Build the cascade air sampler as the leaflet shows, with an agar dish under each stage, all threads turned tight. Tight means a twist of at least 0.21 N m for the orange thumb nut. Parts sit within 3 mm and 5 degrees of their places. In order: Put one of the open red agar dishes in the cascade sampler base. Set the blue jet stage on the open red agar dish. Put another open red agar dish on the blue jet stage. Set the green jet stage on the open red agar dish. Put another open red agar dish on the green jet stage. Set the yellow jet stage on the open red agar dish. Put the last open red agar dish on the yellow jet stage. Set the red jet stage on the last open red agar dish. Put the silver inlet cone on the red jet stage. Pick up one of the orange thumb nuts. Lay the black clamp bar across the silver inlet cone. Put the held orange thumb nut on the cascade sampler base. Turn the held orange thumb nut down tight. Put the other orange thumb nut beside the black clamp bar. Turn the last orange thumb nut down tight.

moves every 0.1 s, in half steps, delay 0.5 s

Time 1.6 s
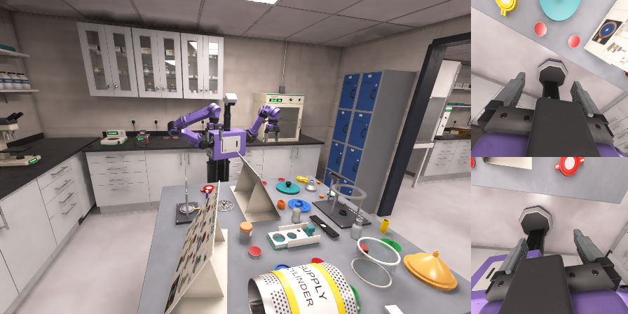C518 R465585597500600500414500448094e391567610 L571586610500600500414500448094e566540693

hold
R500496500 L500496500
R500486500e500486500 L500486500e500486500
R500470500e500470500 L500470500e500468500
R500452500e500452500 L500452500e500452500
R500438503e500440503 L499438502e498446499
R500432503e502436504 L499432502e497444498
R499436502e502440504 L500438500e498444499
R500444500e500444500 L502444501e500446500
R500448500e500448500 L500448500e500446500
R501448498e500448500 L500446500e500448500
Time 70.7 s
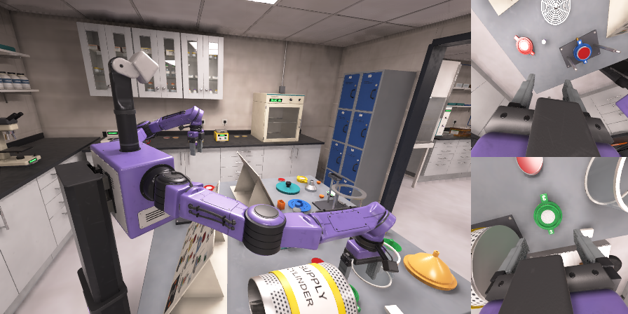C518 R600639366500600500598500520094e520574345 L448586519500600501461500408058e371557537

hold
R500500500
hold
hold
R497510518
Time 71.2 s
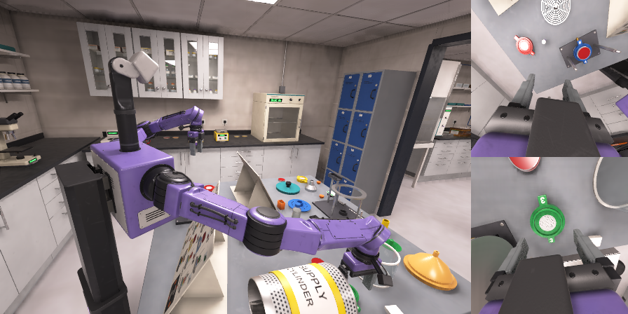C518 R600646366500600500598500520094e520575346 L448586519500600501461500408058e371557537

R494522531e504510508
R492540534e504518511
R495550524
R497552510
R499548504
R500536500
R500526500
hold
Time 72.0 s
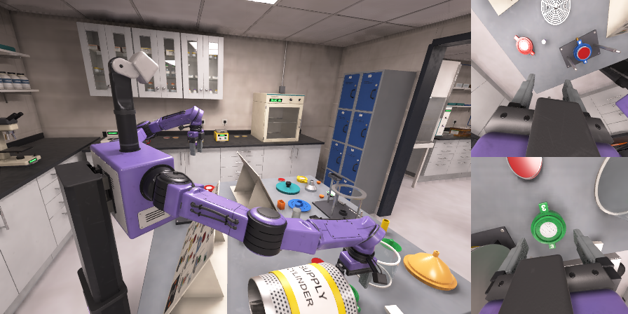C518 R599650371500600500598500520094e521577348 L448586519500600501461500408058e371557537

hold
hold
hold
R498500499500500500481
hold
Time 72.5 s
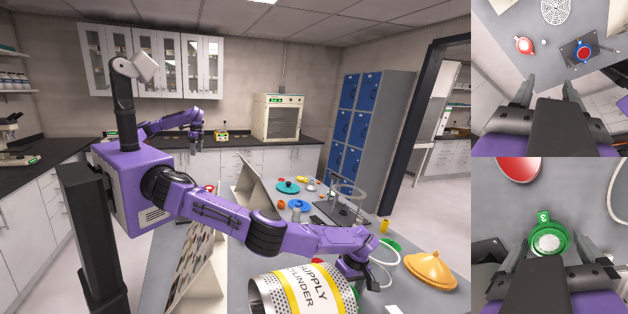C518 R599659372500600500598500520094e522580350 L448586519500600501461500408058e371557537

hold
R500500500
R500482500 L487500507
R500450500500500500494 L463500519
R500412500500498500500 L435500533
R499378502500492500500 L409498546e408514498
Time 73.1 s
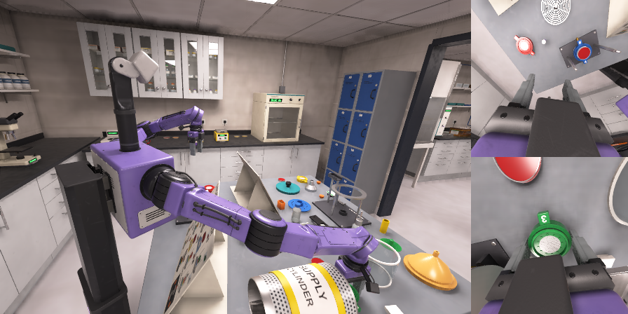C518 R599659372500600500598500520079e522580350 L448586519500600501461500408058e371557537

R496360502500486500500 L396498554e398518492
R496354502500480500500 L392498556e397524487
R499356502500476500490 L394500557e393520479
R501356498499474502500 L395500556499500502500e398518472
R502356501499474502500 L400498552e407516470
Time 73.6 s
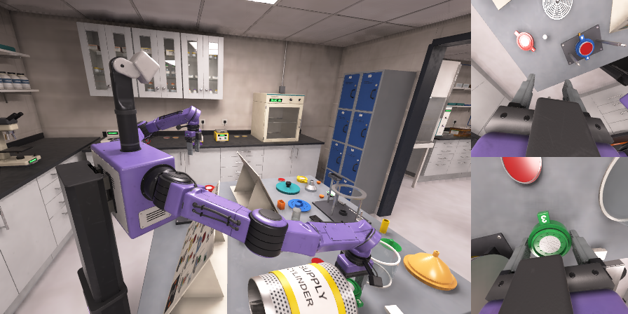C518 R600648371500600500598500521080e521576347 L440586524500600501461501408058e361558537

R500354503499474502500 L408498548
R498358503498474499500 L429500537
R492364507498474499500 L457500523
R483378512498474499500
R470392523499474502500 L499500502500500500500
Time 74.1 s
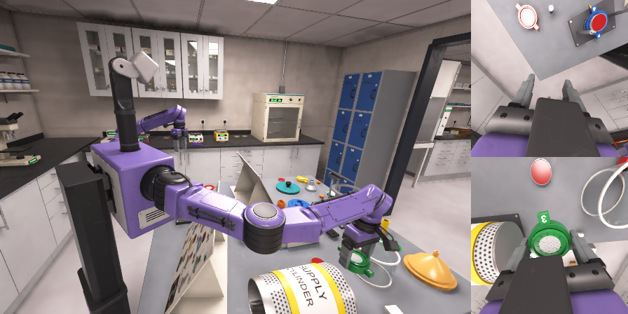C518 R599617372500600500593500537079e520571345 L418585535500600500461500408058e340563532

R456412532499474502500
R439430544499472502500 L500500500
R422448556500472500500
R405468568502474501500e476494462
R393484577500474503500e476500462
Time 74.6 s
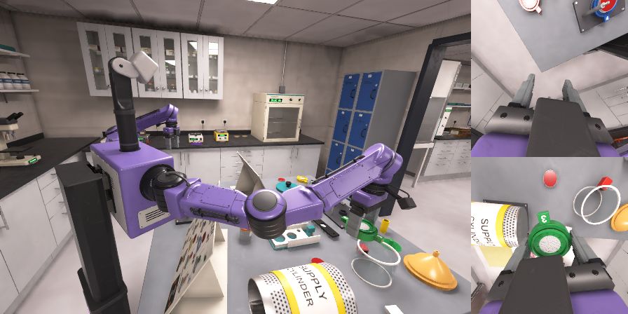C518 R597590373501600500585499553079e522565349 L408585540500600500461500408058e332564529

R385496581500474503500e480506467
R381502583500474503500e483506477
R380502585500474503500e491508483
R379502586500474503500e495502494 L500500500
R377500585499472504500
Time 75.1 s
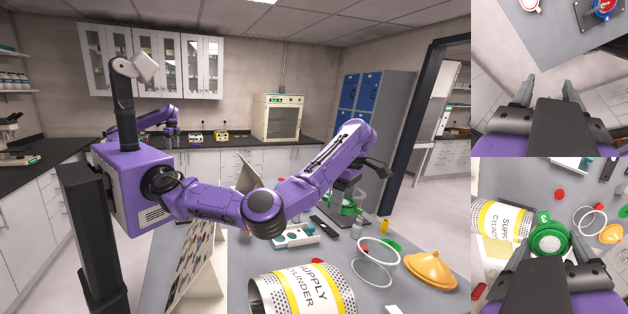C518 R580579385502600500573499568079e518563343 L408585540500600500461500408058e332564529

R377500585500472503500
R379500583500474503500
R380502585500474503500
R380500585500474503500
R379500586500474503500
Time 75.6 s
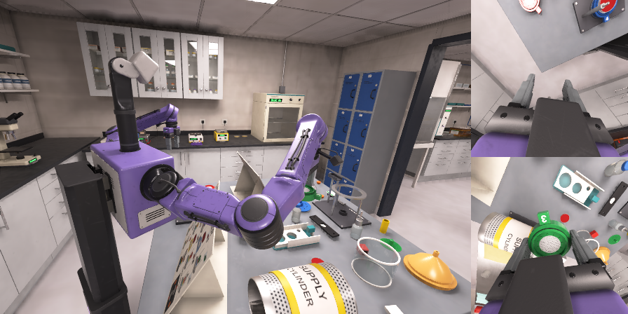C518 R556579402502600499559500581079e516564340 L408585540500600500461500408058e332564529

R379500586500474503500
R377502585500472503500
R379502583500472503500
R379504583502474501500e522460580
R379506583502474501500e521460589
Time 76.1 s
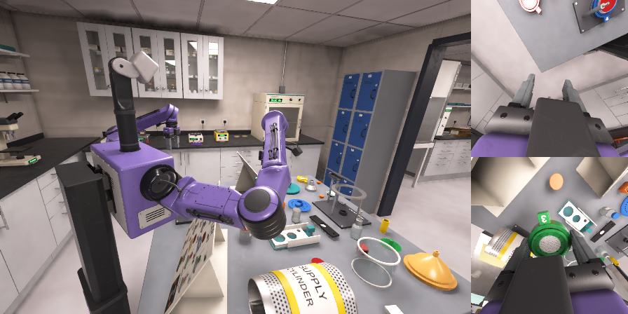C518 R531579419501600499542500591079e518560344 L409585540500600500461500408058e332564529

R377508585502474501500e518462602
R379508586500472503500e512460610
R379510586500472503500e505462619
R379512583500474503500e497464623
R379512583502474501500e487468629
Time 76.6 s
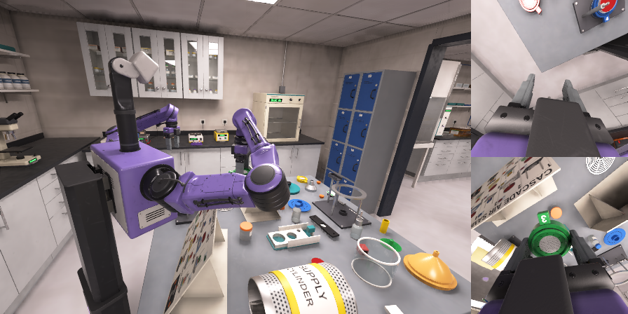C518 R506580436501600499524501597079e523550359 L408585540500600500461500408058e332564529

R379512583503474502500e479476633
R377512585503474502500e468482634
R377512585502474504500e457486636
R377512585500474503500e447490633
R377512585500472503500e436494630
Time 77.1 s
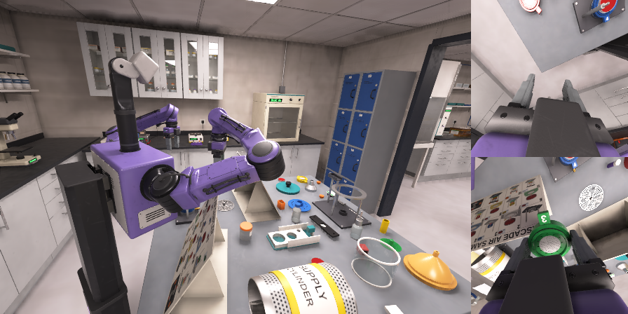C518 R481582454501600499506501600079e523542384 L409585540500600500461500408058e332564529

R384512580502474501500e430500618
R395512571502476501500e432506602
R420510552503484502500
R451506531
hold
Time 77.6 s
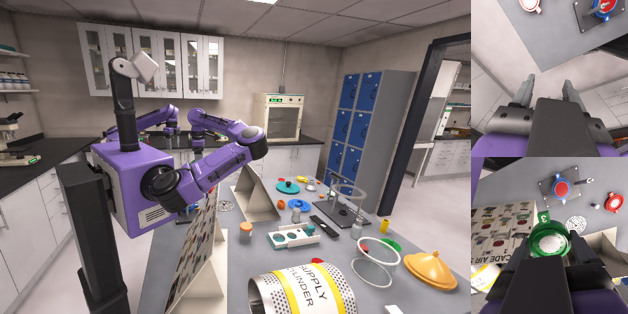C518 R456584471501600499487502599079e514538412 L409585540500600500461500408058e332564529

hold
hold
hold
hold
Re490474490
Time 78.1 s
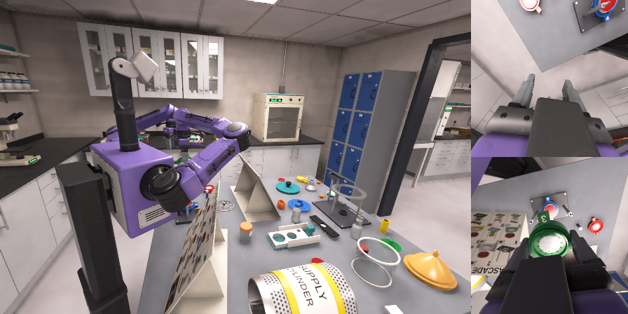C518 R441586482500600500476500597079e503539426 L408585540500600500461500408058e332564529

Re481450478
R501498498e471430468
Re465426466
R501498498500500500500e458426466
R500498500e459436468
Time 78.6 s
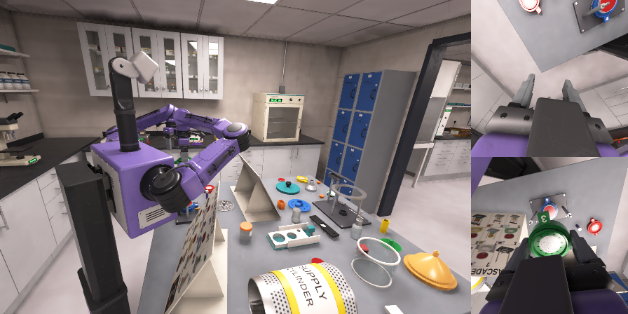C518 R441586482500600500476500597079e503538426 L408585540500600500461500408058e332564529

Re470458480
hold
hold
hold
R503538500
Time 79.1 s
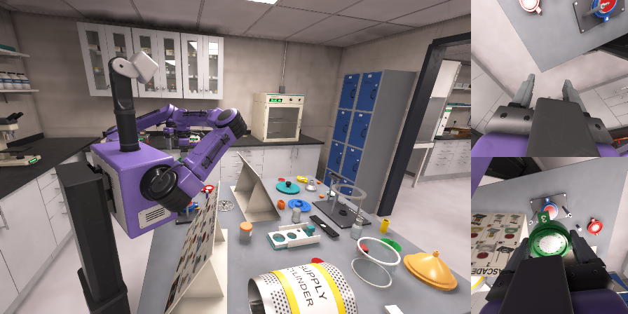C518 R441586481500600499475501597079e496524419 L408585540500600500461500408058e332564529

R502576501
R502610501
R502610501e516542532
R503578500e513532523
R501540498
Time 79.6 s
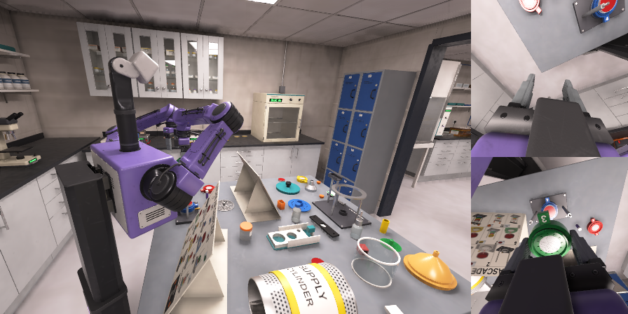C518 R441587482500600500476500597079e495521418 L409585540500600500461500408058e332564529

hold
hold
hold
hold
hold
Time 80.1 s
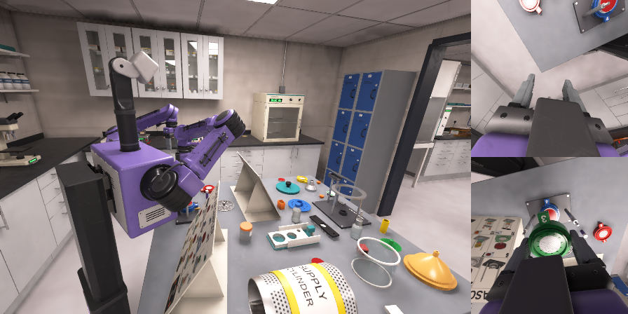C518 R441606482500600499475501597079e497528423 L409585540500600500461500408058e332564529

R497520500
R496546499
R496582499
R497606500e503544535
R500624500e504556541
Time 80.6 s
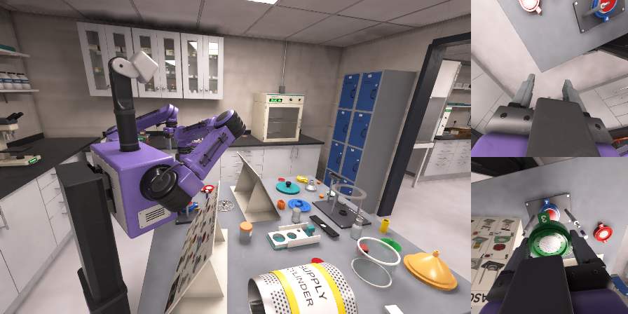C518 R441606482500600500475500597079e497528423 L408585540500600500461500408058e332564529

R500628500e500560543
R500624500e497558540
R498610499e492554537
R498582499
R500552500
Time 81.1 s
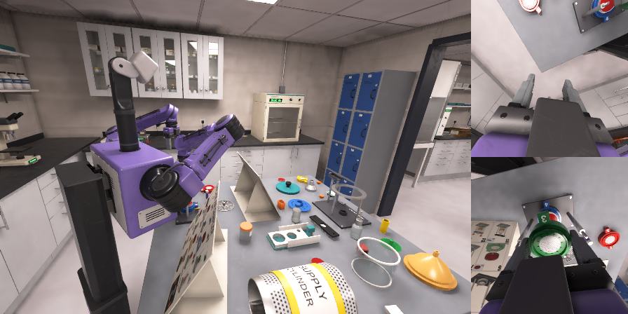C518 R440622482500600499475501597079e497535429 L408585540500600500461500408058e332564529

R500528500
R501516498
hold
R500504500
hold
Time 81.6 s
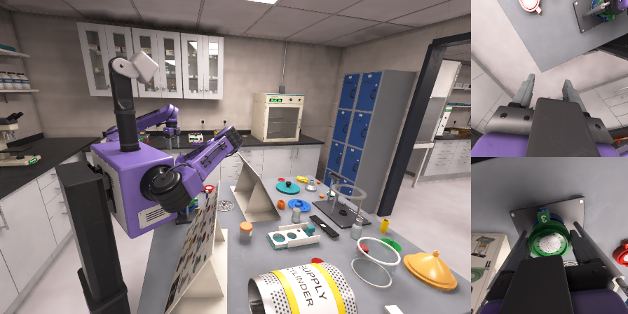C518 R440644482500600499475501597079e496545436 L408585540500600500461500408058e332564529

hold
R500500500500500500500 B500500500
hold
hold
hold
hold
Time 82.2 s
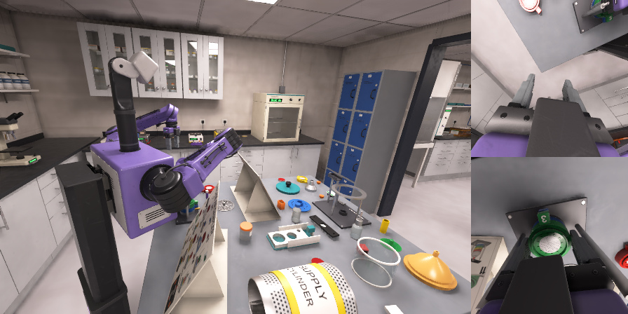C518 R440645482500600500476500597079e495546437 L408585540500600500461500408058e332564529

hold
hold
hold
R500500500500500500510
R500500500500500500506
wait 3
R501480498
R500450497
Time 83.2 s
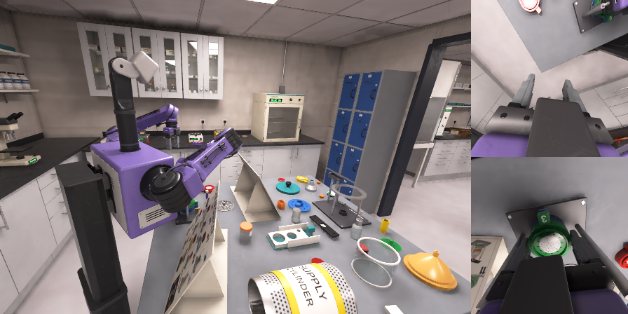C518 R440645482500600500476500597090e495546437 L408585540500600500461500408058e332564529

R500412500
R498384499e506444462
R500368500e507444458
R500360500e505442454
R508364496e506444449
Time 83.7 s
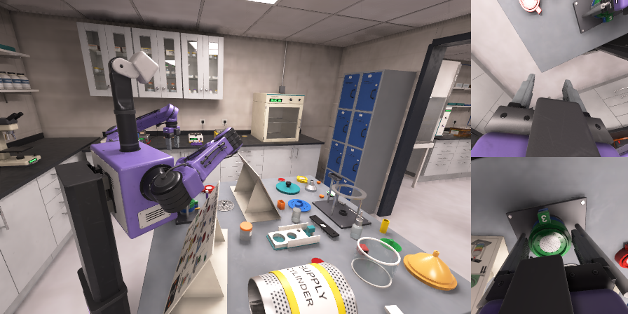C518 R440643482500600500476500597085e496544436 L408585540500600500461500408058e332564529

R521370489e511448443
R544382476497498500500e525458431
R569396465498496499486e540468418
R588408454
R600416448498496499500
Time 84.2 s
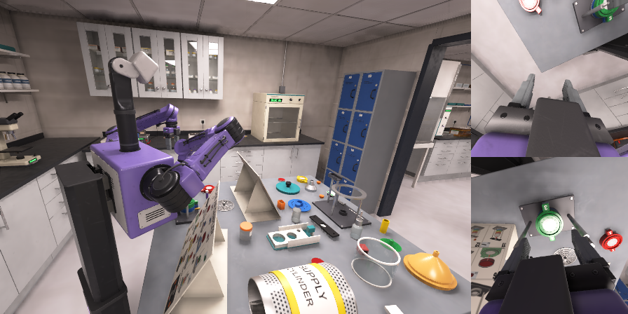C518 R441616482500600501476499597085e497532427 L408585540500600500461500408058e332564529

R605422444497496500500
R609430442497496500500
R612442442498496499500e546516397
R615454442498496499500
R619468440498496499500
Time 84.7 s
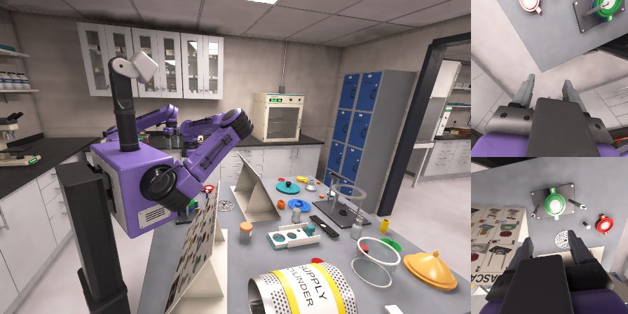C518 R454594475500600501474499596071e505525409 L408585540500600500461500408058e332564529

R623478438498496499500
R624488436498496499500
R625494435498496499500
R627500433498496499500e521556416
R628500434498496499500e518558421
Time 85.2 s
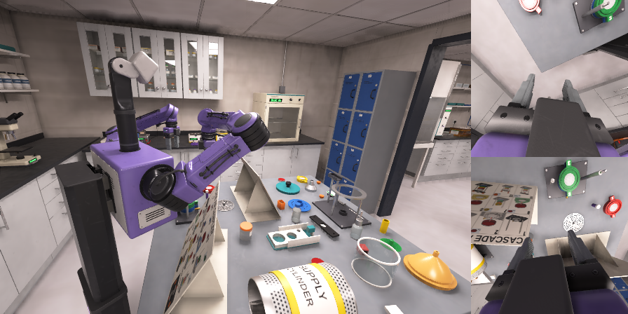C518 R478582463500600500471499596071e515528387 L408585540500600500461500408058e332564529

R628504434498496499500
R627508436498496499500
R623520435498496499500
R618530437498496499500
R613544440498496499500
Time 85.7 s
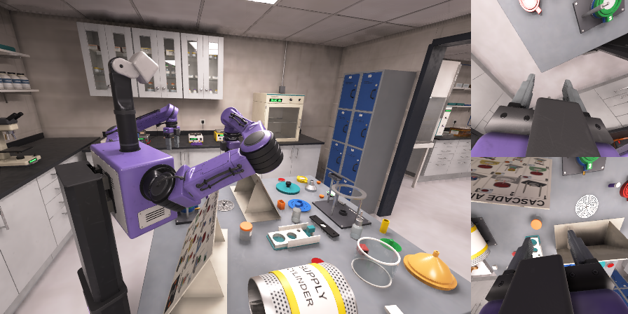C518 R504580450500600501468499595071e520538368 L408585540500600500461500408058e332564529

R609556442498496499500
R604570446498496499500
R600582448498496499500
R596592450498496499500
R593598450498496499500
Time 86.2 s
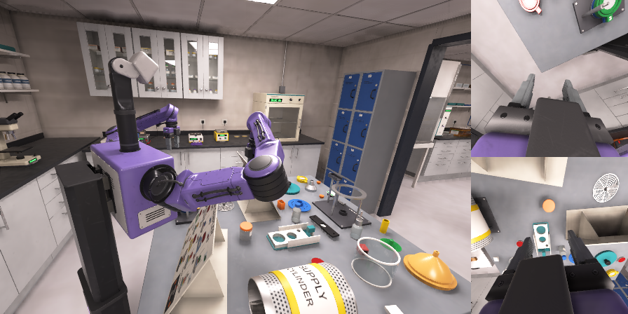C518 R529584437500600501465499594071e521549355 L408585540500600500461500408058e332564529

R592600452498496499500
R592602452
R592604452500496497500
R590604451500496497500
R590604451500496497500
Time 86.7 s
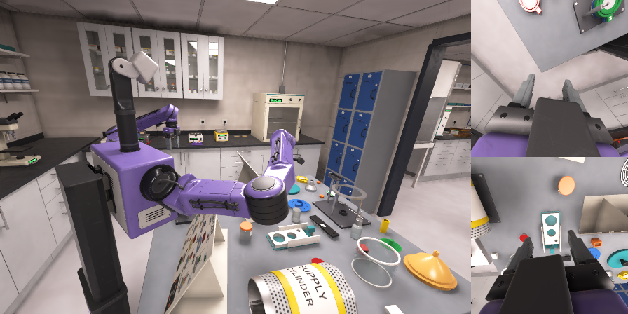C518 R550601427499600500462500592071e521559349 L408585540500600500461500408058e332564529

R592602449500496497500
R593604450501496498500e515520524
R592602452501496498500e517520533
R585596454500496497500e518522536
R574584459500496497500
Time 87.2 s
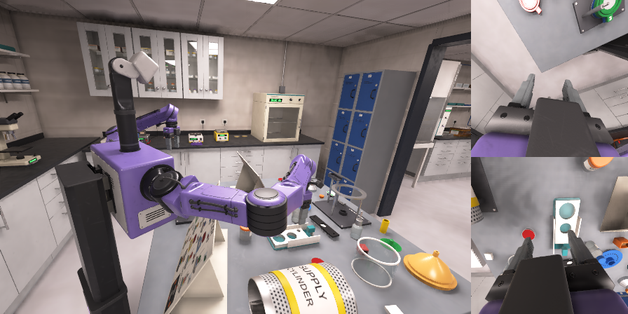C518 R569622417499600500459500591071e521564348 L408585540500600500461500408058e332564529

R558566466
R541548476
R525528487
R513514493
hold
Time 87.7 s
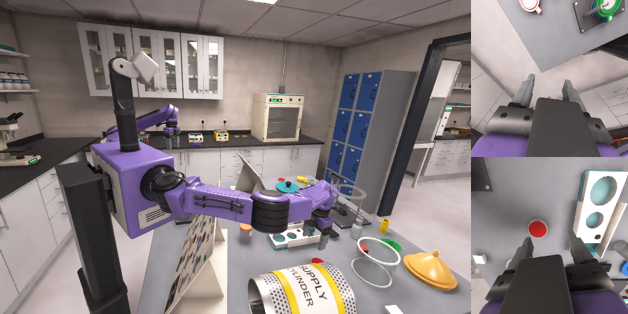C518 R587642408499600500456500590071e525568355 L409585540500600500461500408058e332564529

hold
hold
R491530488
R485556481
R484566478
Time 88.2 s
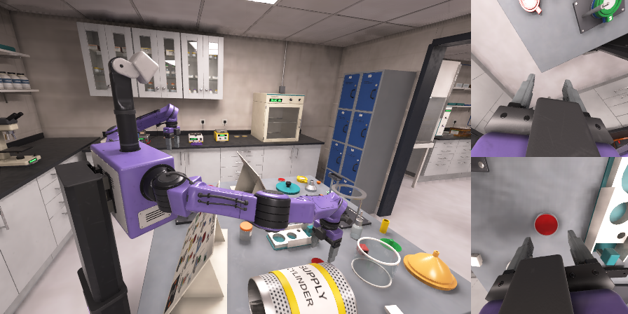C518 R592648405500600500456500590071e526570359 L408585540500600500461500408058e332564529

R490552487
R498528496
hold
hold
hold
R498500499
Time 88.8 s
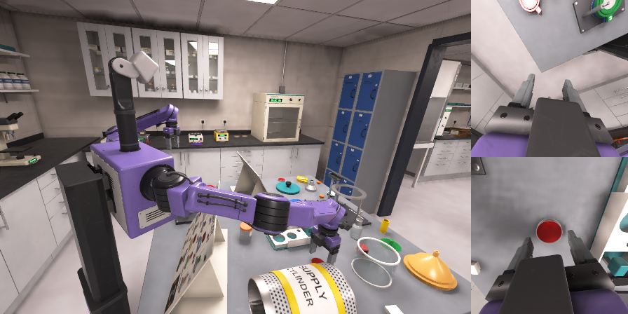C518 R590656402500600500456500590071e526572358 L408585540500600500461500408058e332564529

hold
R500500500500500500480
hold
hold
hold
